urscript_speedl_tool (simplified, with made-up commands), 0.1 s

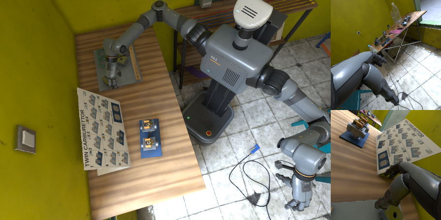R -331 960 602, 0 100 -2, -24 -2 -97, 78, tips 16 -1 124, 28 93 125, 6 94 125, -13 40 66. L 460 826 -20, -1 100 0, -16 0 99, 96, tips 17 13 122, 29 -106 123, 6 -107 125, -18 -107 121. Base. Camera 1064, -3 92 39, 100 3 0

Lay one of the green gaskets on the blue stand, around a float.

right: speedl(in_tool([-0.205, -0.145, 0.031, -0.06, -0.04, 0.99]), a=5)
right: rq_move(48)
right: set_thumb([0.000, 0.000, 0.000])
right: set_index([0.000, 0.000, 0.000])
right: set_middle([0.000, 0.000, 0.000])
right: set_ring([0.000, 0.000, 0.000])
left: speedl(in_tool([0.000, 0.000, 0.000, 0.00, 0.00, 0.00]), a=5)
left: rq_move(0)
left: set_thumb([0.000, 0.000, 0.000])
left: set_index([0.000, 0.000, 0.000])
left: set_middle([0.000, 0.000, 0.000])
left: set_ring([0.000, 0.000, 0.000])
set_base([0.000, 0.000, 0.00])
